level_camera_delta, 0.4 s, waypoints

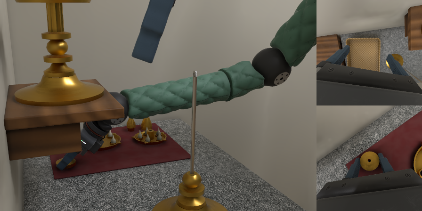R -258 425 929, -67 74 5, 8 0 100, 53. L -13 50 410, -33 93 -13, -2 13 99, 110. Base. Camera 1205, 0 27 96, 100 0 0

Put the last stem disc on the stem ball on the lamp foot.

R531458493500494500490 L499500500500500500500 B500500500
